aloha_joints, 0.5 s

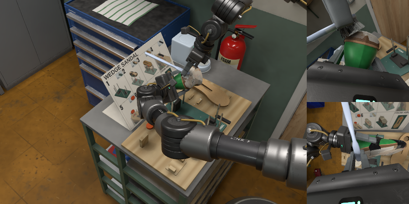R joints 110 13 -106 99 -62 -1 -12, 589 -38 358, 34 21 -91, 19 -97 -16, 17. L joints 77 11 -112 53 8 58 -152, 608 -66 272, -25 -94 -23, -61 34 -71, 73. Torso joints 877. Base. Camera 251 726 1096, 36 -56 -74, -85 -53 0
[1.350, 0.191, -1.950, 0.932, 0.132, 1.011, -2.649, 0.67, 1.925, 0.235, -1.849, 1.720, -1.081, -0.025, -0.218, 0.15, 0.877, 0.000, 0.000, 0.000]

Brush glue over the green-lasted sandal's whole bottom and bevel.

[1.226, 0.171, -1.849, 0.821, 0.237, 1.112, -2.707, 0.59, 1.844, 0.356, -1.857, 1.614, -0.953, 0.187, -0.618, 0.00, 0.877, 0.000, 0.000, 0.000]
